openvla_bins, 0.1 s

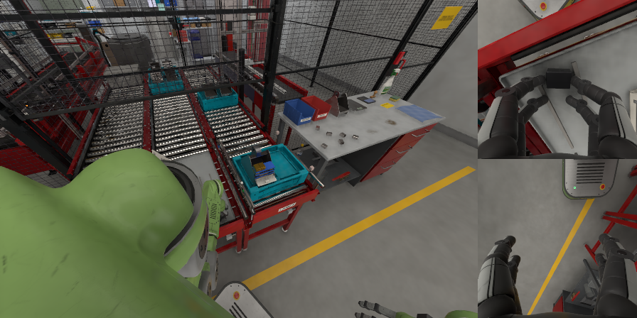R 434 507 460, 0 70 72, -73 -49 47, 126, tips 18 -74 147, 18 74 147, -18 74 147, -18 -74 147. L -115 308 889, 0 70 72, -100 -1 0, 38, tips 18 27 147, 18 -27 147, -18 -22 146, -18 23 146. Base. Head 43 46. Camera 881, 0 -70 -72

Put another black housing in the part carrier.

128 128 128 128 128 128 255 128 128 128 128 128 128 128 128 128 128 128 128 128 124 123 128 128 128 35 128 128 128 128 128 128 128 128 128 128 128 128 128 128 128 128 128
